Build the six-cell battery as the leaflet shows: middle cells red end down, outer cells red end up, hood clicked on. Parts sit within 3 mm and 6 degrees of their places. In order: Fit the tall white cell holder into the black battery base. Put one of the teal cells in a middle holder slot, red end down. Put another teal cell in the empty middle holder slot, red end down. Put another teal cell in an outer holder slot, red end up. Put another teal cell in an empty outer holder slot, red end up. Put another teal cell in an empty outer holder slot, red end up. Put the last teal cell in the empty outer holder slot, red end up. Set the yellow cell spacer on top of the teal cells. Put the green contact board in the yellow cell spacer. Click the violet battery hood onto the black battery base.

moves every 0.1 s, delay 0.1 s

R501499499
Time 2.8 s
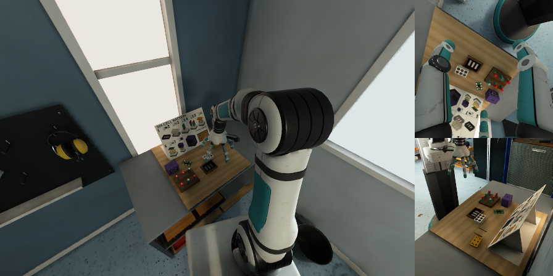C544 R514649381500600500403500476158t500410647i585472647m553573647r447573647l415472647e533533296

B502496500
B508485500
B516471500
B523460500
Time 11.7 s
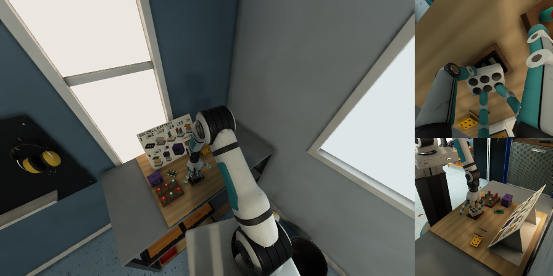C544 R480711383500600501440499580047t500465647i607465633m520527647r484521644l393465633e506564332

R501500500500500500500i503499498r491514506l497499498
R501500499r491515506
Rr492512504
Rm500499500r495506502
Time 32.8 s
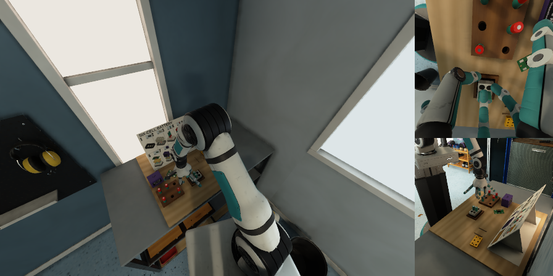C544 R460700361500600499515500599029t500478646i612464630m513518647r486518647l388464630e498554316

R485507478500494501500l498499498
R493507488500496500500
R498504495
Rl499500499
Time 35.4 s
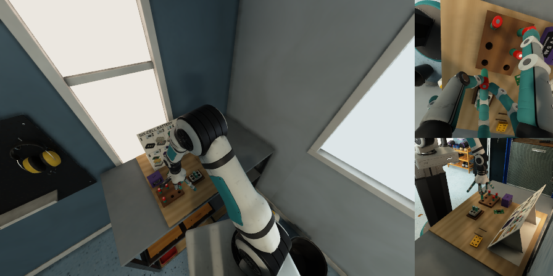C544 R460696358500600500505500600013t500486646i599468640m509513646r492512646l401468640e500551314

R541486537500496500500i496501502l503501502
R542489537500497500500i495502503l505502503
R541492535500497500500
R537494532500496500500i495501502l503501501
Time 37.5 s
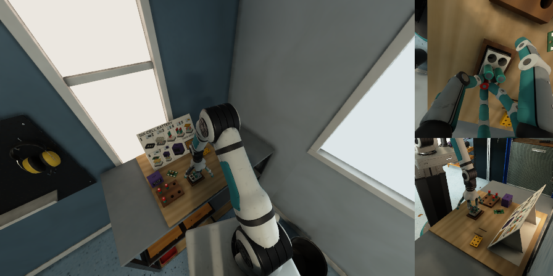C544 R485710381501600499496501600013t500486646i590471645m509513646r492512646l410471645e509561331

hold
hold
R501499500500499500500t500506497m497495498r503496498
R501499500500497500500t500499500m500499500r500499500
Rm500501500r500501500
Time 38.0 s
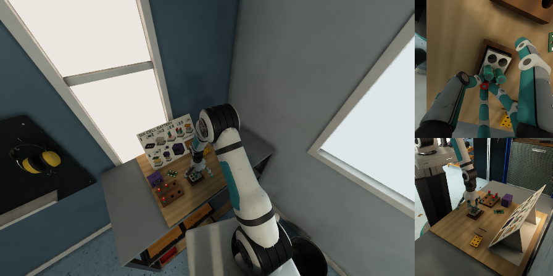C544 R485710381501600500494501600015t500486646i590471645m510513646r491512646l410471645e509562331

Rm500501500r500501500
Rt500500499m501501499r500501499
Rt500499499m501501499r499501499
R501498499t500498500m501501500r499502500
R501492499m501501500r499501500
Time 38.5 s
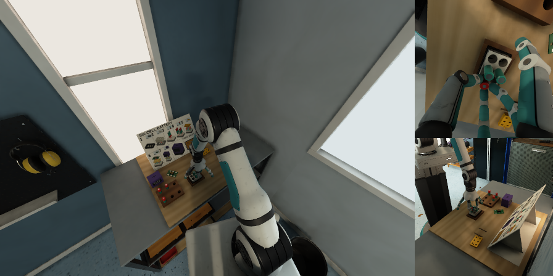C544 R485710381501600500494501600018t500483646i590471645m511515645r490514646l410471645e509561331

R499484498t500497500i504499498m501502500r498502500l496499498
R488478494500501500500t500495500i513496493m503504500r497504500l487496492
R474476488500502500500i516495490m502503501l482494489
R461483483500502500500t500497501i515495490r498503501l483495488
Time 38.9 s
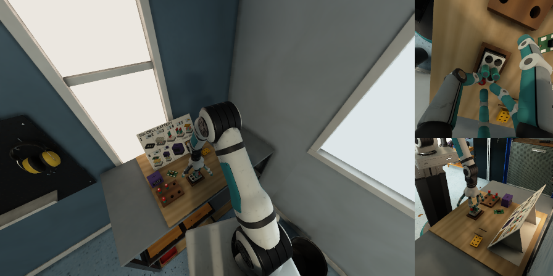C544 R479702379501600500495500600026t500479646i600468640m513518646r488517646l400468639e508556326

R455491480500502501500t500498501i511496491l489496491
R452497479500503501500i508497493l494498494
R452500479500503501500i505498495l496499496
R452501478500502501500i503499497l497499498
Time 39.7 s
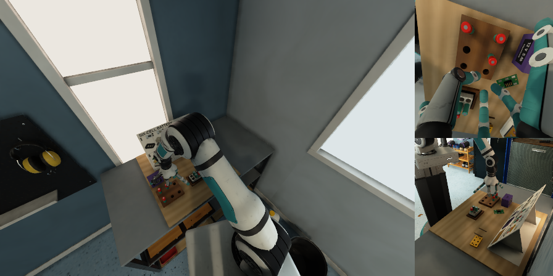C544 R438701361500600499502501600030t500477647i613463629m513518647r487519647l387463629e488562316

R485507492
R495504496
hold
hold
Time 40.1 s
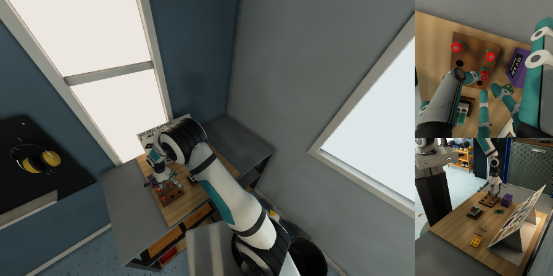C544 R434703359500600500503500600030t500477647i613463629m513518647r487519647l387463629e486564315

hold
hold
R501506499
R501513499t500502500m499499500r501498500
R501515499t500505500m497496500r503495500
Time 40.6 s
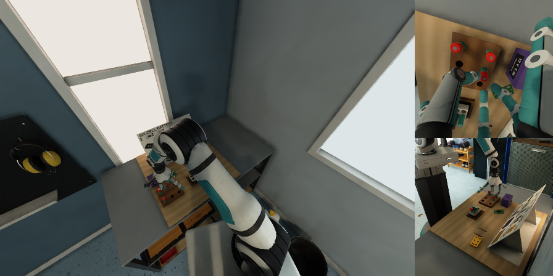C544 R434707359500600499503501600029t500477647i613463629m513518647r487518647l387463629e485566316

R501512499t500505500
R501507499t500505500m497496500r503495500
Rt500505500m497496500r504495500
Rt500505500m497496500
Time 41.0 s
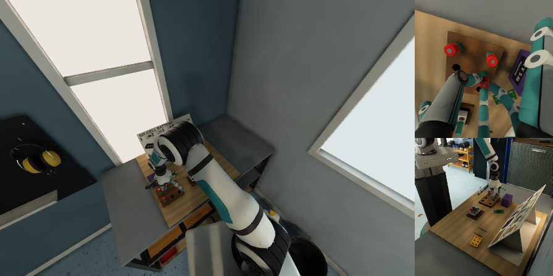C544 R434710359500600500503500600017t500484647i613463629m510514647r490513647l387463629e483568317

Rt500503498m498497498r502497498
Rt500508495i497501502m496494496r504494495l503501502
Rt500512492i494502506m494491493r506491493l506502505
R501497499l506502505
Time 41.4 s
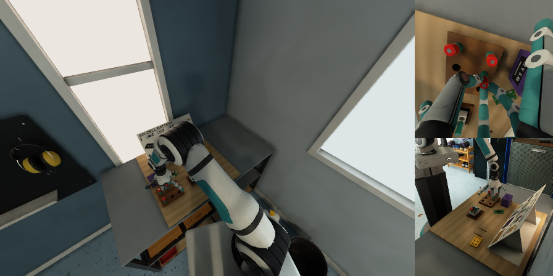C544 R434710359500600500503500600014t500485646i610464632m509512646r491511646l390464632e483568317

R501491500i494502505m494492494l506502505
R503483501i494502505l506502505
R511472505500501500500i494502505l506502505
R522466510500502500500i494502504l506502504
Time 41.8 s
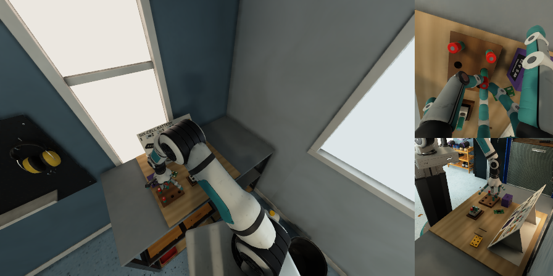C544 R436703360500600500504500600013t500486646i604466637m509512646r491511646l397467637e487563316

R534471517500503500500i495502504r506492495l506502504
R543480523500503500500i497501502l506502504
R547486526500503500500i496501502l507502504
R548489526500503499500i499500500
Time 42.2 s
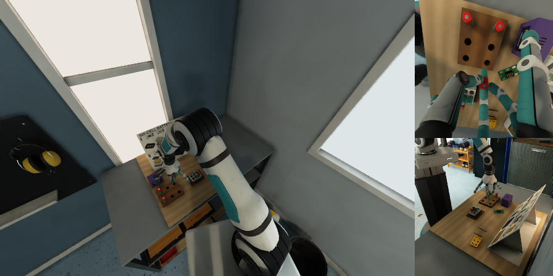C544 R452694370499600500508500600013t500486646i598468641m509512646r492511646l404469642e498555318

R549491525500503499500
R548492526l503501501
R547494525500502500500
R543496523500503499500l503501501
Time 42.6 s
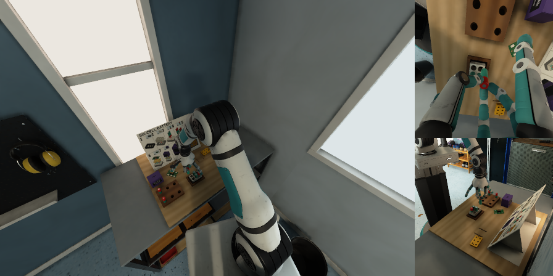C544 R473691381499600499512501599013t500486646i594469644m509512646r492511646l409470644e508553322

R531500516
R517503508
R507503503500501500500
hold
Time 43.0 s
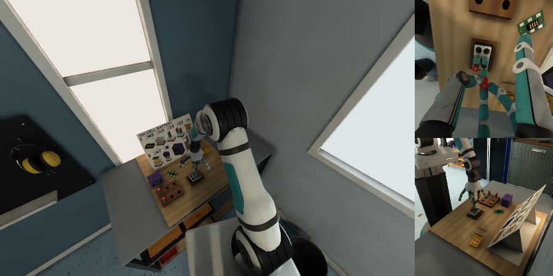C544 R482692386500600499514501599013t500486646i594469644m509512646r492511646l410471645e512554325

R502499499
hold
hold
hold
R501507499
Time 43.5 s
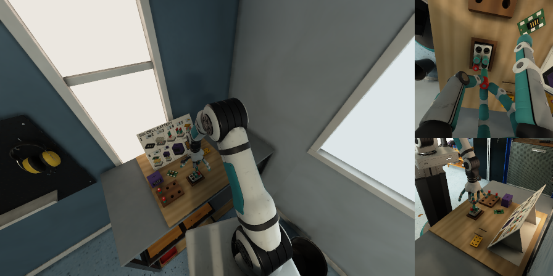C544 R482692386500600499514501599013t500486646i594469644m509512646r492511646l410471645e512554325

R501516499
R502521499
R502521499
R501520499
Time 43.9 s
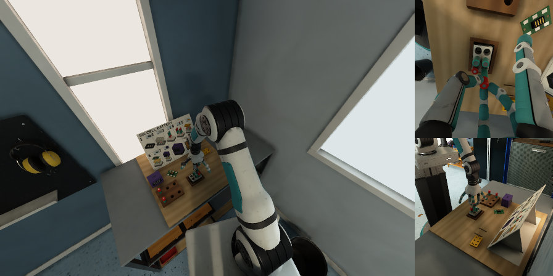C544 R482699386500600499514501599013t500486646i594469644m509512646r492511646l410471645e510558329

R501518499
R501517499
R501515499
R501508499
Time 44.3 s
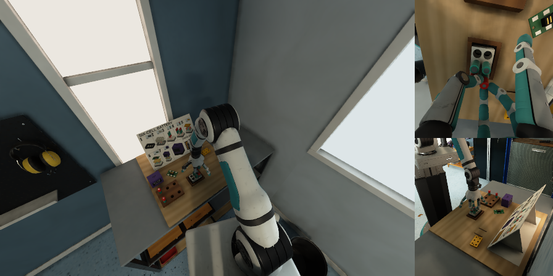C544 R482708386500600499514501599013t500486646i594469644m509512646r492511646l410471645e508563332

hold
hold
hold
R501499499500498500500t500508495i504499497m496494496r505494496
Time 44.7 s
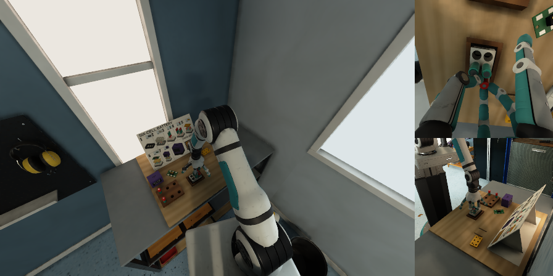C544 R482709386500600499514501599013t500486646i594469644m509512646r492511646l410471645e508564333

R501499499500497500500t500503499i502500499m498498499r502498499
Rt500499500i501500500m500501500r499500500
Rr499501500
Rt500499500m500501500
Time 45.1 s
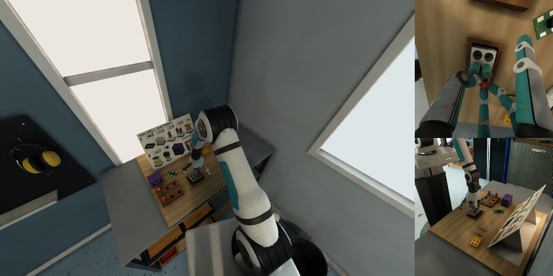C544 R482709386500600499511501599016t500484646i594470644m509513646r491512647l410471645e508564333

Rm501501499r500501499
R501497500t500499500i504498497m501501500r499502500l495498497
R501491500
R499485498500499500500t500498499m501501500
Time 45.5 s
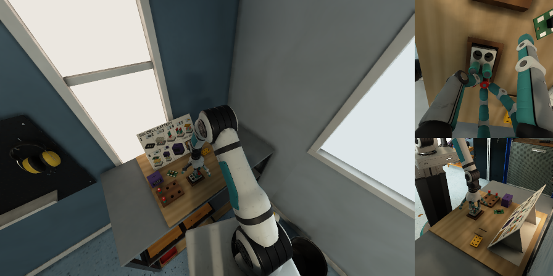C544 R482709386500600499511501599018t500483646i596469643m510515646r490514646l409470644e509563332

R491479488500496500500t500495500i504499498m503503500r497504500l494498497
R480476478500492500500t500495500i509497494l488497493
R470482469500490500500t500496501i511497492m502503501l487496492
R465492464500489500500m501502501l488496491
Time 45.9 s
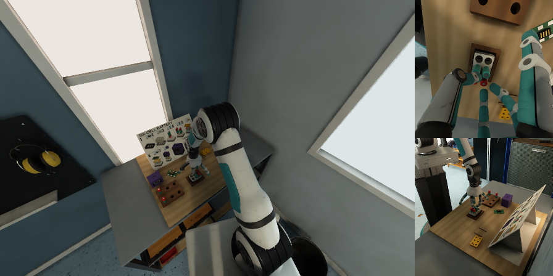C544 R477701381500600499505501600025t500479646i601467639m512517646r488516646l402468640e507557326

R464498462500489501500i507498494l492497493
R464500462500490501500i505498495l494498495
R463501462500490501500
R463501461499489500500
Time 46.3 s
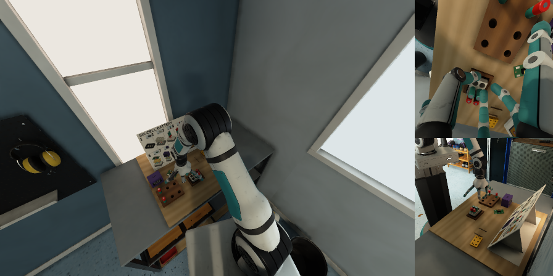C544 R459699363500600500487500599029t500477647i611464631m513518647r487518646l388464630e498554316

R464501461499489500500r500501500
R464502462500490501500
R465503464500490501500
R469504467500491501500
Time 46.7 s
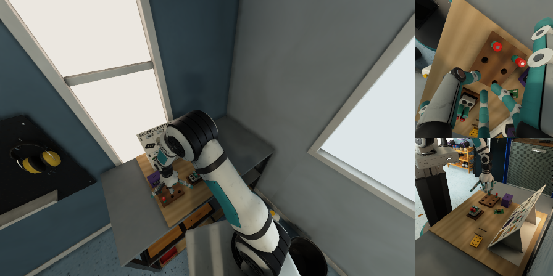C544 R445700348500600500473500596029t500477647i612463629m513518647r487518646l387463629e491555310

R479506477500493501500
R489507487500496500500
R496504495499498500500
hold
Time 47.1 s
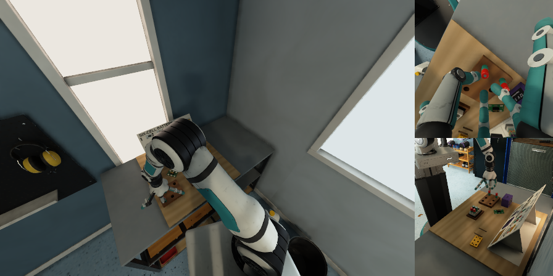C544 R435703338500600500463500593029t500477647i612463629m513518647r487519646l387463629e485557306

R501499499500500501500
hold
hold
hold
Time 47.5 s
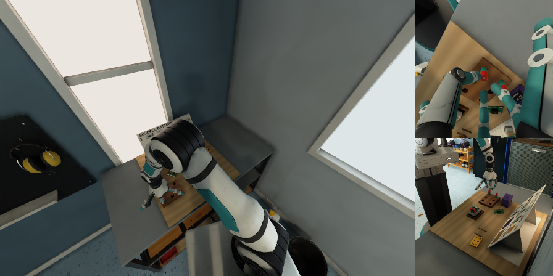C544 R434704338500600500463500593029t500477647i612463629m513518647r487519646l387463629e484558305

R502506499
R502514498t500502500m499498500r500499500
R501515498t500505500m497496500r502496500
R500512499t500505500r504493500
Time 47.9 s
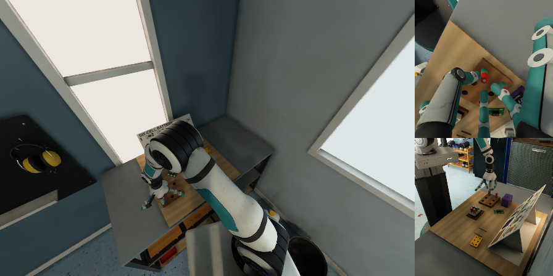C544 R435708337500600500463500593028t500478647i612463629m513518647r487519646l387463629e482561307

R501507499t500505500m497495500r504494500
Rt500505500m497495500
Rt500502500m499499500r501500500
Rt500505497i499501501m497497497r503497498
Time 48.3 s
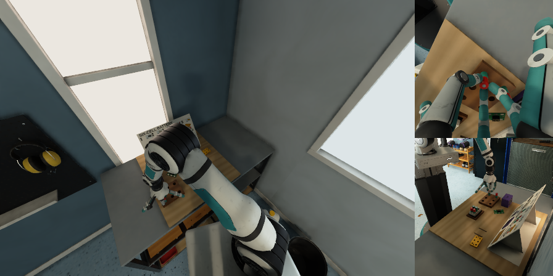C544 R435710337500600500463500593016t500484647i612463629m510513647r490513647l387463629e481562307

Rt500509495i495502505m495493495r505493496l503501503
Rt500512492i494502505m493490493r507490493l507502506
R501497500i494502505l507503506
R501490500t500511494i494502505l507502506
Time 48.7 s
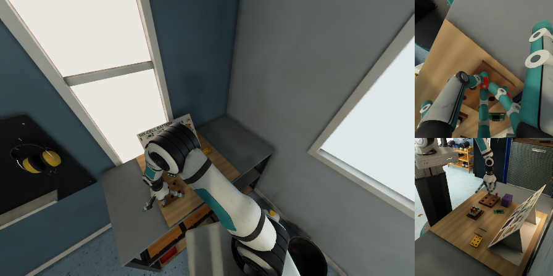C544 R435710337500600500463500593013t500486646i608465634m509513646r492512646l391465633e481562307

R503482501500499500500i494502505r506491495l506502505
R510471507500495500500i494502504l506502505
R520465515500491500500i494502504
R530469525500489500500i494502504
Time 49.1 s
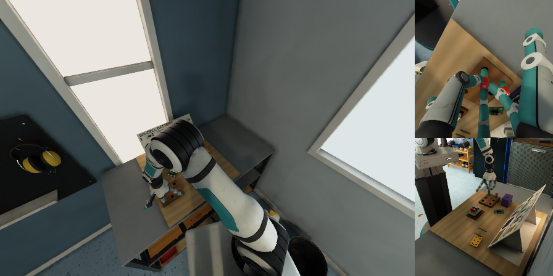C544 R437701340500600500458500591013t500486646i601467639m509512646r492512646l398467639e489554306

R538478531500487500500i493502504
R542484535500487500500
R543486536500487499500
R543488536500486499500i496501502
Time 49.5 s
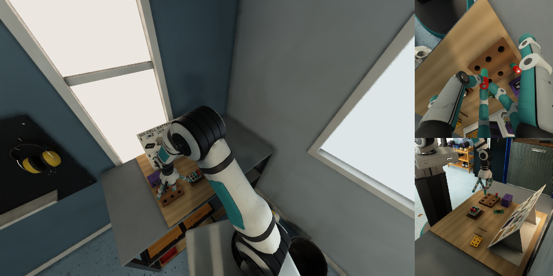C544 R453692354499600499441500581013t500486646i594469643m509512646r492511646l400468640e500549310

R542490535500486500500
R542494534501487500500
R538499531501488499500i497501501r506491494
R526505521501491499500
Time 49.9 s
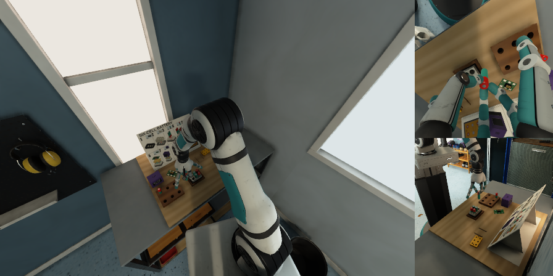C544 R469689368499600499427500569013t500486646i591470644m509512646r492511646l400468640e507548315

R514510511500495500500
R505507503500497500500t500509495m495493496r505493495
R502502500501499499500t500508496m496494497r504494496
hold
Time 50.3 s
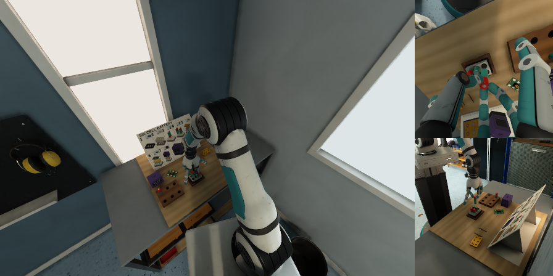C544 R476692374499600499421500561013t500485646i589471645m509512646r492512646l400468640e509550319

hold
hold
R501507500
R500516500499500500500
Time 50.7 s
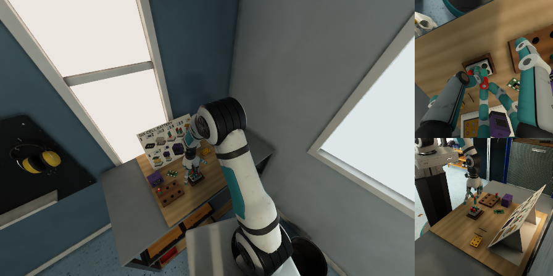C544 R476693374500600500421500561014t500485646i589471645m509512646r492512646l400468640e509551320

R500520500
R501521499
R501521498
R501519499
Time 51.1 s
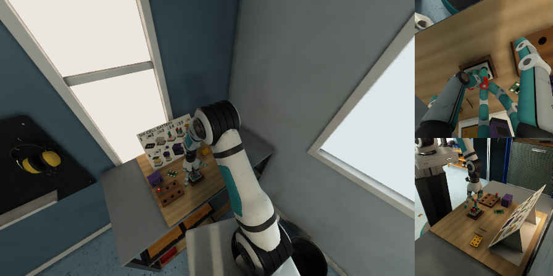C544 R476702374501600499421501561014t500485646i589471645m509512646r492512646l400468640e506557325

R501518499
R501515500
R501508499
R501502499
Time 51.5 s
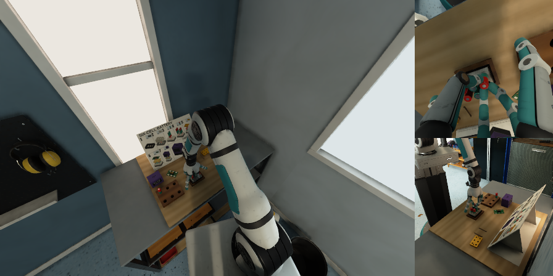C544 R476710374500600499421501561014t500485646i589471645m509512646r492512646l400468640e504561328

hold
Rm495494496
Rt500506497m496495497r503495497
R501499499500499500500t500502499m499498499r501498499
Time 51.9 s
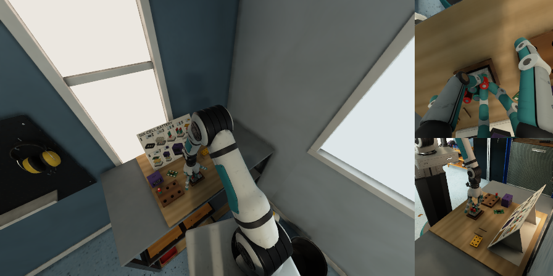C544 R476710374500600499421501561014t500485646i589471645m509512646r492512646l400468640e504561328

R501499499500498500500t500499500m501500500r500501500
R501499499500498500500m501501500r500501500
Rt500499500r500501500
Rm501501500r499501500
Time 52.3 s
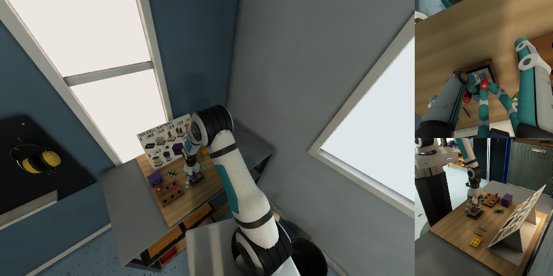C544 R476710374501600499420501560016t500484647i589471645m510513647r491513646l400468640e504561328

Rt500498500m501502500r498502500
R502498500
R502492500r499501500
R499485498i506498497l497499498
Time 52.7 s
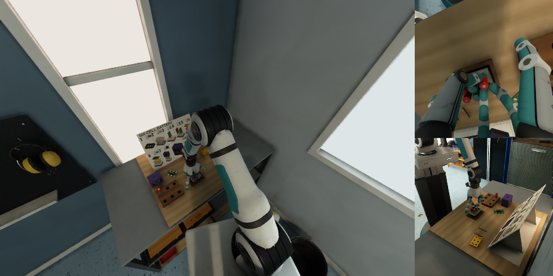C544 R476709374501600499420501560020t500482647i589471645m511515647r489514646l400468640e504560327

R487478493500498500500t500496500i513496493m502503500r497504500l494498495
R473476488500495500500i513496492
R460482483500494500500t500496500i513496492m502503500
R454491479500494500500i512496492l490497491
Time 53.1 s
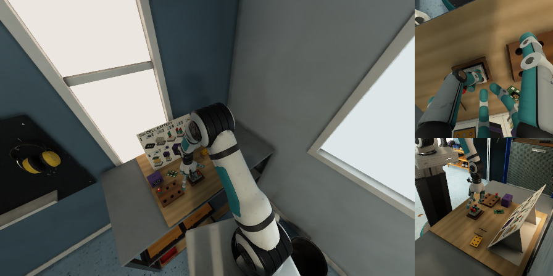C544 R470702371501600499418501557026t500479647i599468640m512517646r488517646l398467638e503556322

R452498478500494501500i509497493
R452500479500494501500i506498495
R452500478500494501500i504499496
R452501478500494501500i504499496l493498494
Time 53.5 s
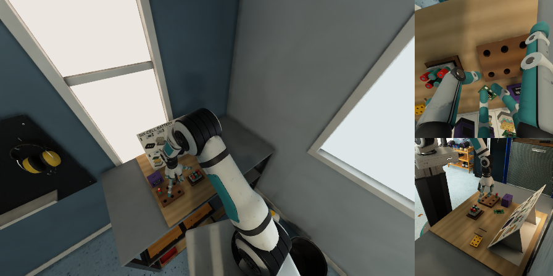C544 R446700361501600499412501548030t500477647i609464632m513518647r487518646l393465634e491559315

R454503479500494501500i503499497l493498494
R459504481500495501500i504499497l496499496
R471505487500496501500i503499498l498499498
R485506493
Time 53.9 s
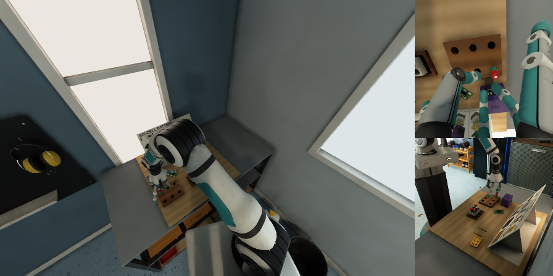C544 R427702353500600500409501541030t500477647i612464630m513518647r486518646l388464630e482564312

R495504497500499501500
hold
hold
hold
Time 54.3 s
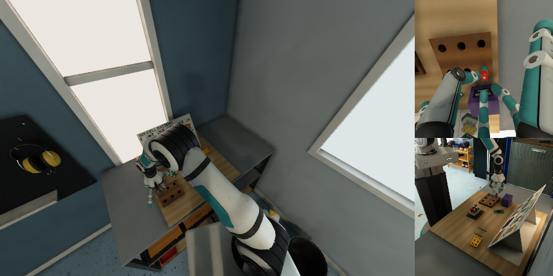C544 R424703352500600500408500539030t500477647i612464630m513518647r486518646l387463629e481566311

R501499499
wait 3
R501506499
R501513498t500502500m499499500r501499500
R501515498t500505500m497496500r503496500
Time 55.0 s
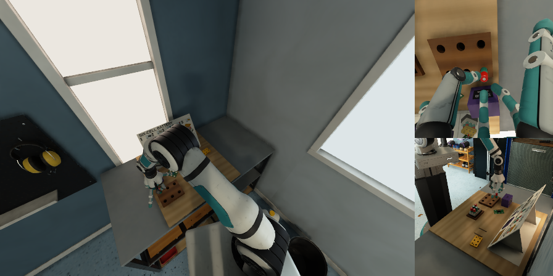C544 R424705352500600500408500539030t500477647i612464630m513518647r486518646l387463629e480566312

R501512499t500508500m497495500r505494500
R501506499t500505500m497496500r503496500
Rt500505500m497496500r503496500
Rt500502500
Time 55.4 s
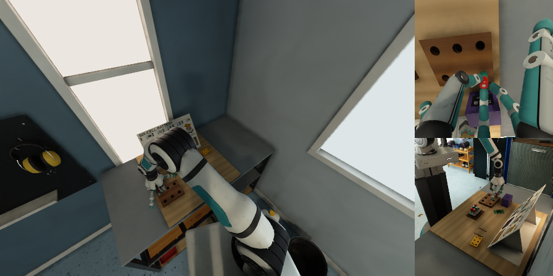C544 R424710351500600500408500539017t500484647i612464630m510514647r490514647l387463629e479570313

R501499500t500505498m497497498r502496498l501500501
Rt500508495i497501503m496495496r504494496l504501504
Rt500509494i493502506m495494495r505493495l507502506
R501498499t500510495i492503507m495493496r506493496l507502506
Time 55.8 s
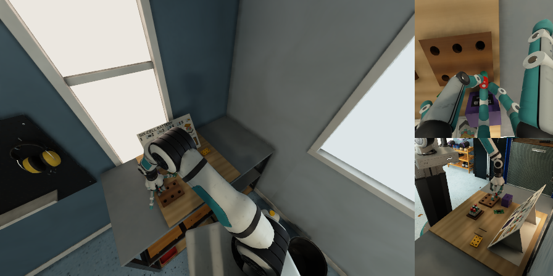C544 R424710351500600500408500539014t500486646i609465633m509513646r491512646l390464632e479570313

R501492499i492502506m495493496l506502505
R502485500i494502504r506493495l506502505
R504473501500499500500t500510495i496501503r506492495l506502505
R508465503t500510494i495502503m494492495l506502504
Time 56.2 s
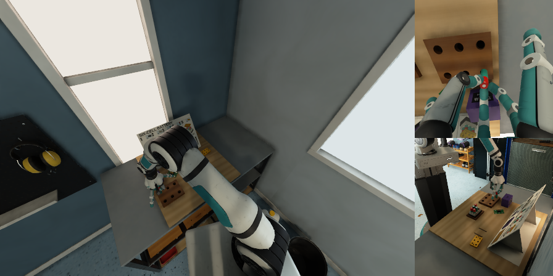C544 R424706351500600500408500539014t500486646i601467639m509513646r491513646l396466637e480568312

R522469510500497500500i495502503l503501502
R536480518500494500500i497501502
R543487523500493500500t500511494i496501502r506491495l503501502
R544490524500494500500t500512493m493491494r507490494
